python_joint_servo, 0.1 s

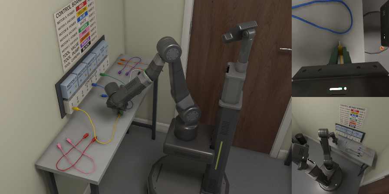R joints -33 26 100 -18 67 134, 440 99 16, -1 -35 -94, -100 3 0, 13. Torso joints 274. Base. Camera -84 1382 1177, 22 -77 -60, -96 -29 1
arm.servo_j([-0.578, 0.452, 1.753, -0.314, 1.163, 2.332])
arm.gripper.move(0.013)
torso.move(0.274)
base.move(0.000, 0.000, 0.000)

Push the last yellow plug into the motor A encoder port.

arm.servo_j([-0.583, 0.442, 1.742, -0.310, 1.185, 2.329])
arm.gripper.move(0.000)
